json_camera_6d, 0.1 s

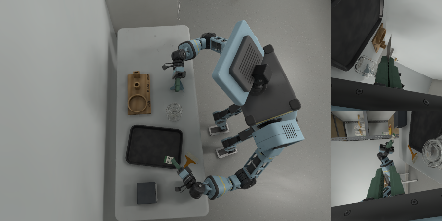R 67 -125 1425, -6 99 -16, -17 14 98, 13. L 44 292 1390, -60 -64 48, -26 -41 -87, 0. Base. Camera 1562, -1 -35 -94
{"right": {"position": [0.067, -0.125, 1.425], "rotation": [-0.984, -0.087, -0.157, -0.168, 0.145, 0.975], "gripper": 0.013}, "left": {"position": [0.044, 0.292, 1.390], "rotation": [-0.759, 0.646, -0.078, -0.263, -0.414, -0.872], "gripper": 0.000}, "base": [0.000, 0.000, 0.000]}

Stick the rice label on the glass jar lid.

{"right": {"position": [0.063, -0.116, 1.431], "rotation": [-0.966, -0.064, -0.250, -0.252, 0.024, 0.967], "gripper": 0.000}, "left": {"position": [0.054, 0.239, 1.396], "rotation": [-0.810, 0.585, -0.032, -0.291, -0.449, -0.845], "gripper": 0.000}, "base": [0.000, 0.000, 0.000]}
